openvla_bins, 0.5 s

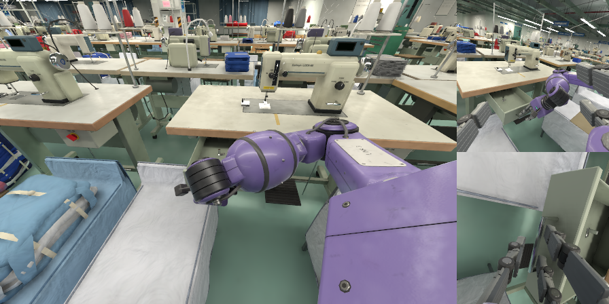R -39 126 545, 0 29 96, 9 -95 29, 26. L -315 -8 185, 76 -34 54, 61 12 -78, 128. Camera 479, 0 -78 -62

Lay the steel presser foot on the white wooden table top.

127 107 102 127 125 128 52 128 128 128 128 128 128 255
